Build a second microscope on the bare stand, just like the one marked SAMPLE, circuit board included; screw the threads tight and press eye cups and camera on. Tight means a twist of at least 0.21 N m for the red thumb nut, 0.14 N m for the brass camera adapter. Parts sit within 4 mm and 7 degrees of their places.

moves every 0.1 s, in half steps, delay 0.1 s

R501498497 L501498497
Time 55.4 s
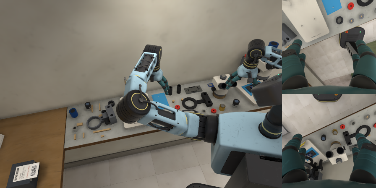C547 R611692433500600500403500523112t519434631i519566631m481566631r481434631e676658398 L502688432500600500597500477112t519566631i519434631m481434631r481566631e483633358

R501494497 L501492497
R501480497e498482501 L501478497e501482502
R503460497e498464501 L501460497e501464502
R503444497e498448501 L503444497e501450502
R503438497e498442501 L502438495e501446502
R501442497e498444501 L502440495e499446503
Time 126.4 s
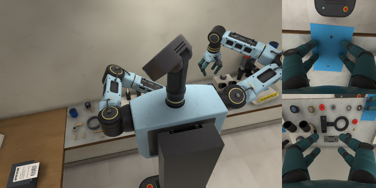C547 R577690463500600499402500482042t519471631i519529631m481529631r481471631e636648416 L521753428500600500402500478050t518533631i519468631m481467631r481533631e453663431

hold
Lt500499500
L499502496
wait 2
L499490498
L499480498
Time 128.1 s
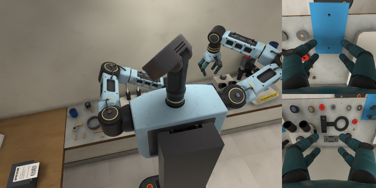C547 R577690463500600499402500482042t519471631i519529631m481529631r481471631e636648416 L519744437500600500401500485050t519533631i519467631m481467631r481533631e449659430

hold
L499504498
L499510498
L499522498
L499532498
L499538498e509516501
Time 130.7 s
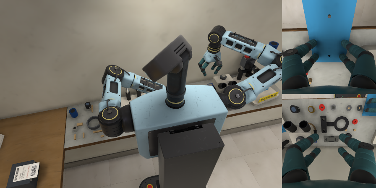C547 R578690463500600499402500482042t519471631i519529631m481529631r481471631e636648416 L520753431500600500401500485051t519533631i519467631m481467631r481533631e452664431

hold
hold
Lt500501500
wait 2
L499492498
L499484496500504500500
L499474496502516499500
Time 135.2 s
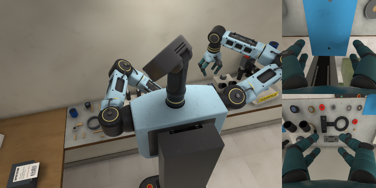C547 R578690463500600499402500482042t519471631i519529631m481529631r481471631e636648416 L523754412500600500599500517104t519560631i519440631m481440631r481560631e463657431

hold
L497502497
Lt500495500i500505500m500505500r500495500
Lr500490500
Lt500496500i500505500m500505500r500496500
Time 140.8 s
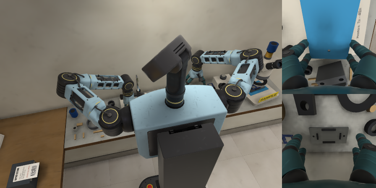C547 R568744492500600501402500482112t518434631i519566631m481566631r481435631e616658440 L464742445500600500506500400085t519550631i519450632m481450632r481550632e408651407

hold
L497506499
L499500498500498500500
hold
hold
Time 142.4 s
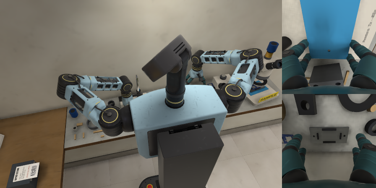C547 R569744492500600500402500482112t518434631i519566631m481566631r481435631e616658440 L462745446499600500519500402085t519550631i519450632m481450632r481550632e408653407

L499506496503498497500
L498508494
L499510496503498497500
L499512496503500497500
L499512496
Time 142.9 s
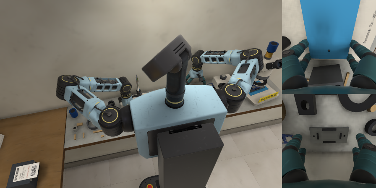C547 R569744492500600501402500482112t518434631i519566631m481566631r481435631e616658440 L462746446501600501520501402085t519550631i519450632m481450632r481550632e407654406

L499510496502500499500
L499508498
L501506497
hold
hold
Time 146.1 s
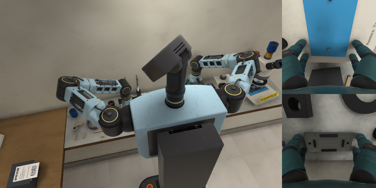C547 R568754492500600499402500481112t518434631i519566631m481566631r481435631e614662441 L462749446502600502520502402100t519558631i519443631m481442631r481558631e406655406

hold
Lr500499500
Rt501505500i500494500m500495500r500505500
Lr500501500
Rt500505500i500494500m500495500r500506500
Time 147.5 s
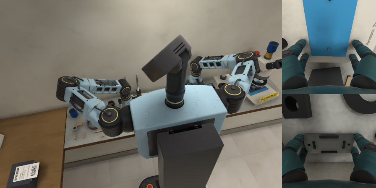C547 R569755492500600500402500482106t519439631i519561631m481561631r481439631e613663441 L462749446502600502520502402100t519558631i519443631m481442631r481558631e406655406

R499460496 L499450498500510500500
R488446492e506474498 L490426495500524500500e487464477
R468436482 L478406491500544500500
R440436469 L463394486499566503500
R411442456 L451388482499588503500r500501500
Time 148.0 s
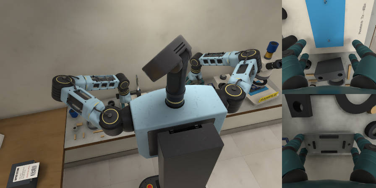C547 R567747491500600500402500482106t519439631i519561631m481561631r481439631e615660441 L461738445502600502509502400100t519558631i519443631m481442631r481557631e404650402

R391454447 L442388481499600503500
R379464443500498500500e447482530 L437392479499608503500
R375472440e434484535 L435396479497610503500e472484429
R373478438e424486537 L432400476498612505500e478488434
R373482438e415490536 L430398477498608505500
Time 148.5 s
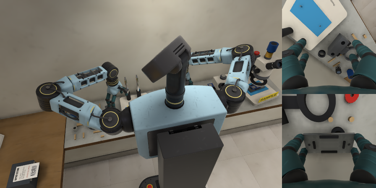C547 R546738482500600500402500481106t519439631i519561631m481561631r481439631e608656445 L449716442502600502445502416100t519558631i519442631m481442631r481558631e396646386

R372488436 L427400476500602504500
R372490436 L432406476499588503500
R372492436 L439416478499570503500
R372496436 L451434482499548503500
R373498438e392510512 L465454487499530503500
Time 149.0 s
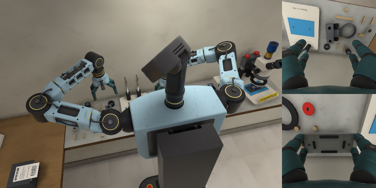C547 R520736469501600500402501481106t519439631i519561631m481561631r481439631e589655451 L435697438501600501405501469100t519558631i519442631m481442631r481558631e393647373

R375502438e382508505 L479472491
R375504438
R375508440
R378512441 L501496497
R387518444
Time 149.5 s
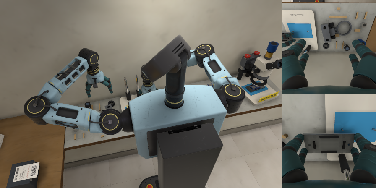C547 R491737456501600500402501481106t519439631i519561631m481561631r481439631e566657452 L430690436500600500402500482100t519558631i519442631m481442631r481558631e392647370

R403524451
R427528463
R455528476e447522479
R479522489e472510487
R494514496
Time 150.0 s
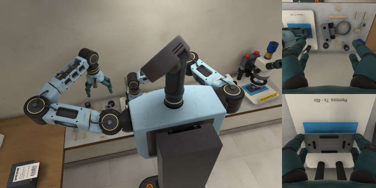C547 R474742447501600499402500481106t519439631i519561631m481561631r481439631e548663447 L430690436500600500402500482100t519558631i519442631m481442631r481558631e392647370

hold
hold
R502498499
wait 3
R504498499 L504498499
R504498500 L506498500
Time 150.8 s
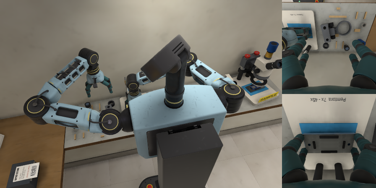C547 R473743447500600500402500481106t519439631i519561631m481561631r481439631e546663446 L430690436500600500402500482100t519558631i519442631m481442631r481558631e392646370

hold
L506498498
hold
hold
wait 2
R504500499
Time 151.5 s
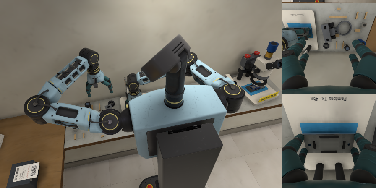C547 R474743448500600500402500481106t519439631i519561631m481561631r481439631e546663446 L430690436500600500402500482100t519558631i519442631m481442631r481558631e392646371

R504504499
R502508499503500501500
R502510499m500470504
R502510499
R504510499
R504508499
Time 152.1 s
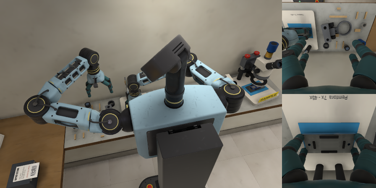C547 R473745448499600501402500481106t519439631i519561631m481561631r481439631e546664446 L430690436500600500402500482100t519558631i519442631m481442631r481558631e392646371

R504508499
R501508497
R501510497
R501508497
hold
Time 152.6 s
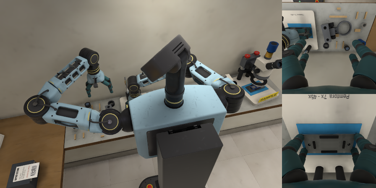C547 R474747448499600501402500481106t519439631i519561631m481561631r481439631e546666446 L430690436500600500402500482100t519558631i519442631m481442631r481558631e392646371

R504502499
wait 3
Rt500509502i500485503m500485503r500515503
Rt500499500i500499500m500499500r500499500
Rt500498500i500502500m500502500r500498500
Rt500496500i500504500m500504500r500496500
hold
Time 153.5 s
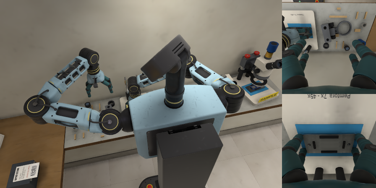C547 R474748448500600501402500481112t519435631i519565630m481565631r481435631e546666446 L430690436500600500402500482100t519558631i519442631m481442631r481558631e392646371

hold
Rt500499500
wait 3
R502490499
R504478499
R510458503500498500500r500499500
R522442507500496500500
R547430519500490500500
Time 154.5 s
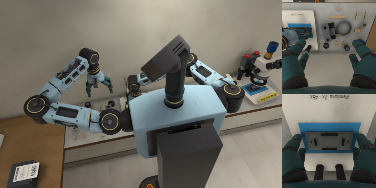C547 R474744448499600501402500480112t519434631i519566631m481566631r481434631e547665446 L430690436500600500402500482100t519558631i519442631m481442631r481558631e392646371

R575424530500488500500r500501500e574448528 Le500500500
R600428540500484500500
R615432545499480498500
R621440551499476498500
R626446552499474498500t500506500i500494500m500494500r500506500e622466506
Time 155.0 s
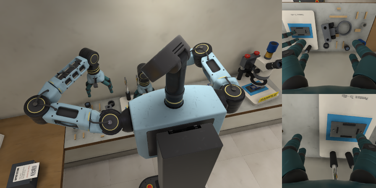C547 R488732454498600502404499472112t519434631i519566631m481566631r481434631e563655452 L431690436500600500402500482100t519558631i519442631m481442631r481558631e392646371

R628452553499472498500e621472498 L501498497
R631456554499470498500t500505500i500494500m500495500r500506500e615474489
R631460554499468498500t500505500i500494500m500495500r500505500e615480481
R633464553499466498500t500506500i500494500m500495500r500505500
R633466555499466498500t500505500i500494500m500495500r500505500
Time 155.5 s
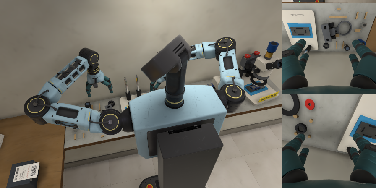C547 R515721467498600501412499452099t519442631i519558631m481559631r481442631e588649451 L430690436500600500402500482100t519558631i519442631m481442631r481558631e392646370

R633470555499466498500t500505500i500494500m500495500r500505500
R634472557501464497500t500505500i500494500m500495500r500505500
R633476555501464497500t500505500i500494500m500495500r500505500e584498456
R636480556501464497500t500505500i500494500m500495500r500505500e575500455
R636486556501464497500t500505500i500494500m500495500r500505500e567504456
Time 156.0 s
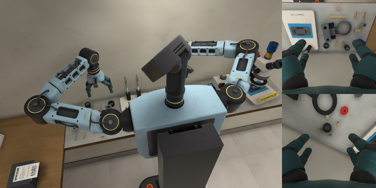C547 R542715478498600501427499432082t519450631i519549631m481551631r481450631e609649443 L431690436500600500402500482100t519558631i519442631m481442631r481558631e392646370

R636492556501464497500t500505500i500494500m500495500r500505500e561508456
R636500556499466498500t500505500i500494500m500495500r500505500
R636508556499468498500t500505500i500494500m500495500r500505500
R633518555499468498500t500505500i500494500m500495500r500505500
R631532554501470497500t500505500i500495500m500495500r500505500
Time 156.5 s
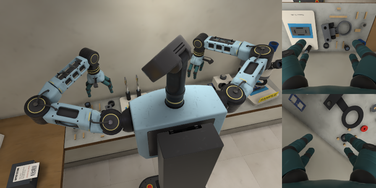C547 R569714490498600500445499416066t519458631i519541631m481544631r481457631e622650435 L431690436500600500402500482100t519558631i519442631m481442631r481558631e392646370

R625546550501472497500t500505500i500495500m500495500r500505500
R612562544501474497500t500505500i500495500m500495500r500505500
R595574537502478499500t500505500i500495500m500495500r500505500e501524502
R573584531504480499500t500505500i500495500m500495500r500505500e495524508
R555592529502484499500t500505500i500495500m500495500r500505500e487524516
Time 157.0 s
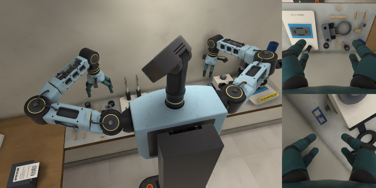C547 R591724498497600500462499408052t519466631i519534631m481537631r481467631e626655431 L431690436500600501402500482100t519558631i519442631m481442631r481558631e392646371

R539596524499486498500t500505500i500495500m500495500r500505500
R527594520497490499500t500505500i500495500m500495500r500506500
R516580515497492499500t500505500i500495500m500495500r500506500
R508560510t500505500i500495500m500495500r500505500
R503536508t500505500i500495500m500495500r500504500
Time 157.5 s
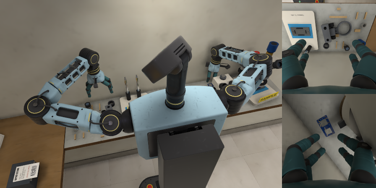C547 R598741502498600502469501405036t519473631i519526631m481531631r481485631e624660433 L431690436500600500402500482100t519558631i519442631m481442631r481558631e392646371

Rt500505500i500495500m500495500r500504500
R499506503t500505500i500496500m500495500r500504501
Rt500505500i500496500m500495500r500503501
Rt500505500i500496500m500495500r500504501
Rt500505500i500496500m500495500
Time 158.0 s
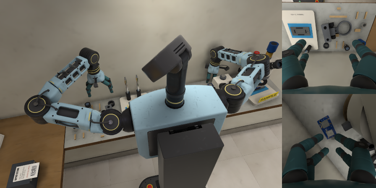C547 R598745503498600501470500405023t519481631i519520631m481524631r481492631e623662434 L431690436500600500402500481100t519558631i519442631m481442631r481558631e392646371

Rt500505500i500496500m500495500r500503500
Rt500505500i500496500m500495500
Rt500505500i500496500m500495500
Rt500505500i500496500m500495500
Rt500505500i500496500m500495500
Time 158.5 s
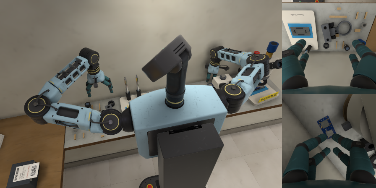C547 R598745503498600501470500405008t519489631i519513631m481516631r481496631e622662434 L431690436500600500402500482100t519558631i519442631m481442631r481558631e392646370

Rt500505500i500496500m500495500
Rt500505500i500496500m500495500
Rt500503500i500496500m500495500
Ri500495500m500495500
Ri500495500m500494500
Rt500503499i500497499m500496499r500503499
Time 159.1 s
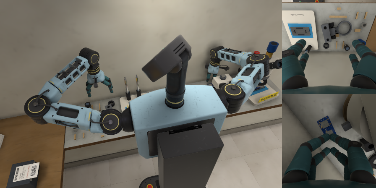C547 R598745503498600500470500405000t519495631i519509631m481510631r481496631e622662434 L431690436500600500402500482100t519558631i519442631m481442631r481558631e392646370

Rt500507496i500491495m500491495r500510495
R500504496t500509495i500487493m500487493r500514493
R500510494t500511494i500483491m500483491r500517490
R500520494m500484492r500516491
R500530494t500510495i500484492
R499536496m500485492r500515492
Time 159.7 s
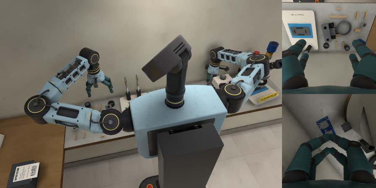C547 R598746502498600500470500405000t519496630i519507631m481507631r481497631e622662434 L431690436500600500402500482100t519558631i519442631m481442631r481558631e392646370

R499538496i500485492
R500532496t500510496m500485493
R501522497502500499500i500485493
hold
R499504498r500514492
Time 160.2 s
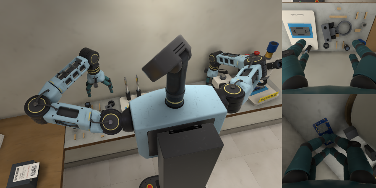C547 R598753502498600500470500405000t519496631i519507631m481507631r481496631e621665435 L431690436500600500402500482100t519558631i519442631m481442631r481558631e392646370

Rt500509495
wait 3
Rt500509496
hold
hold
R495502498
R490502495
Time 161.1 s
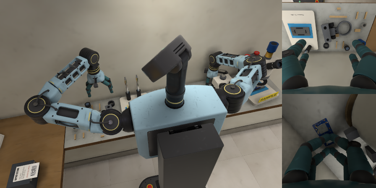C547 R598754502499600501470500405000t519497630i519507631m481507631r481496631e621666435 L431690436500600500402500482100t519558631i519442631m481442631r481558631e392646371

R483502494m500486493
R476502492
R467502491500498500500
R458502490500496500500
R453500488500494500500
